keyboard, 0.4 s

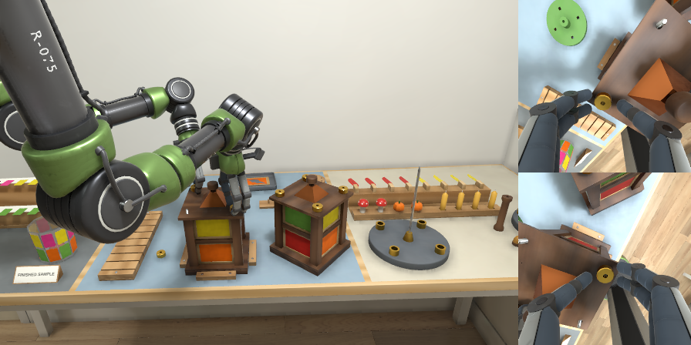R -76 430 755, 3 100 -5, 48 -5 -87, 34, tips 0 -26 144, 12 25 146, -12 24 146. L -189 430 869, -3 100 4, 47 5 -88, 34, tips 0 26 144, 12 -26 146, -12 -25 146. Base. Camera 624, -2 42 91, 100 4 0

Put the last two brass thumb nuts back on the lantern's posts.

R> a18 r50 w4 z14 thumb 0 0 1 L> a33 r26 w6 q4 z13 middle 0 1 0
